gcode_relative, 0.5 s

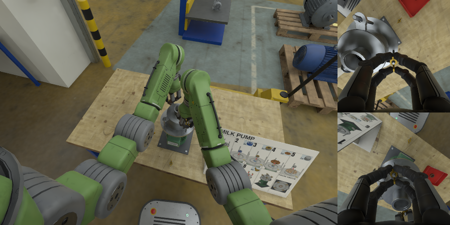R 474 -43 1031, 0 0 -100, -36 93 0, 0, tips 18 -9 146, 18 6 146, -18 9 146, -18 -6 146. L 601 45 1032, 0 0 -100, 74 67 0, 0, tips 18 5 146, 18 -9 147, -18 -7 146, -18 8 147. Base. Head 6 56. Camera 106 7 1649, 56 5 -83, 10 -100 0

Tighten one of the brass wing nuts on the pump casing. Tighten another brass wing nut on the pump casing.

T1 G91 G1 X0.7 Y-0.3 Z-0.2 A-0.2 B-0.2 C-64.1 S0.0
T2 G91 G1 X0.1 Y0.6 Z-0.2 A0.0 B0.3 C-64.3 S0.0
